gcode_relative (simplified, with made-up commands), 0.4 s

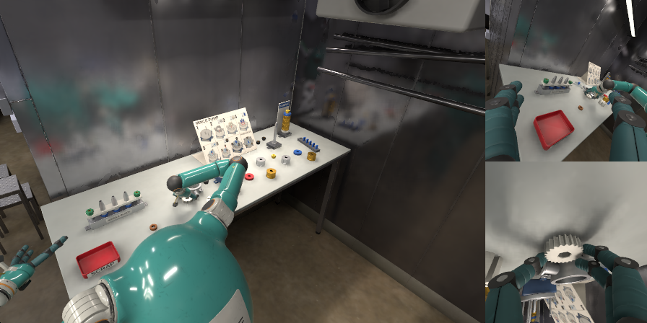R 438 -391 26, 32 -50 -80, 90 42 10, 46, tips 0 -37 145, 12 31 147, -12 21 145. L 376 235 238, 60 -80 -7, -71 -57 41, 126, tips 0 75 145, 12 -74 147, -12 -74 147. Base. Camera -474 305 960, 53 -66 -53, -77 -64 4

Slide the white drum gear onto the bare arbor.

T1 G91 G1 X0.6 Y-1.9 Z53.5 A0.1 B0.4 C0.0 S28.4
T1 M100 (thumb) 0.0 1.0 -0.2
T1 M100 (index) 0.0 -2.2 -1.4
T1 M100 (middle) 0.0 -1.5 -1.0
